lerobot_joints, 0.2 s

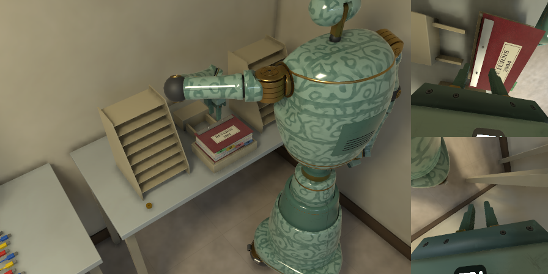R joints 13 34 -112 65 -29 -59 -111, 134 -281 592, 52 1 -85, 85 1 52, 22. L joints 90 65 -112 119 -128 81 -45, 367 303 962, 0 0 -100, -98 -18 0, 44. Torso joints 424. Base. Camera -818 811 2041, 68 -26 -69, -41 -91 -6
{"right_j1.pos": 13.0, "right_j2.pos": 33.7, "right_j3.pos": -112.2, "right_j4.pos": 65.0, "right_j5.pos": -29.0, "right_j6.pos": -59.3, "right_j7.pos": -110.9, "right_grip.pos": 20, "left_j1.pos": 89.8, "left_j2.pos": 64.5, "left_j3.pos": -112.5, "left_j4.pos": 118.9, "left_j5.pos": -127.9, "left_j6.pos": 80.8, "left_j7.pos": -45.0, "left_grip.pos": 40, "t1.pos": 424.1, "forward.pos": 0.0, "left.pos": 0.0, "turn_left.pos": 0.0}

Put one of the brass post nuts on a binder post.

{"right_j1.pos": 13.0, "right_j2.pos": 33.7, "right_j3.pos": -112.2, "right_j4.pos": 65.0, "right_j5.pos": -29.0, "right_j6.pos": -59.3, "right_j7.pos": -110.9, "right_grip.pos": 20, "left_j1.pos": 91.2, "left_j2.pos": 65.0, "left_j3.pos": -112.0, "left_j4.pos": 119.7, "left_j5.pos": -127.2, "left_j6.pos": 82.6, "left_j7.pos": -45.9, "left_grip.pos": 40, "t1.pos": 424.1, "forward.pos": 0.2, "left.pos": -0.2, "turn_left.pos": 0.0}
